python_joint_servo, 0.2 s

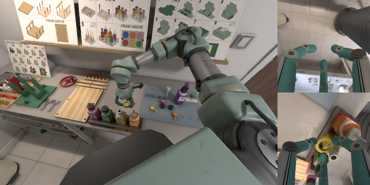R joints 96 30 -110 114 -116 85 95, 434 -114 188, -1 0 -100, -80 60 1, 39, tips 0 -26 146, 25 15 146, -24 13 146. L joints 14 130 14 103 -93 133 -117, 269 425 584, 0 0 -100, 5 -100 0, 40, tips 0 28 146, 24 -14 146, -24 -14 146. Torso joints 462. Head -25 50. Camera 95 -32 693, 58 -28 -77, -43 -90 0
right.servo_j([1.679, 0.520, -1.927, 1.983, -2.033, 1.488, 1.658])
right.gripper.move(0.039)
right.move_thumb(0.000, -0.026, 0.146)
right.move_index(0.025, 0.015, 0.146)
right.move_middle(-0.024, 0.013, 0.146)
left.servo_j([0.244, 2.268, 0.247, 1.797, -1.623, 2.329, -2.041])
left.gripper.move(0.040)
left.move_thumb(0.000, 0.028, 0.146)
left.move_index(0.024, -0.014, 0.146)
left.move_middle(-0.024, -0.014, 0.146)
torso.move(0.462)
head.move(-0.443, 0.873)

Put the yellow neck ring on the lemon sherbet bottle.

right.servo_j([1.683, 0.420, -1.882, 1.997, -2.028, 1.527, 1.764])
right.gripper.move(0.024)
right.move_thumb(0.000, -0.018, 0.143)
right.move_index(0.013, 0.007, 0.141)
right.move_middle(-0.011, 0.007, 0.141)
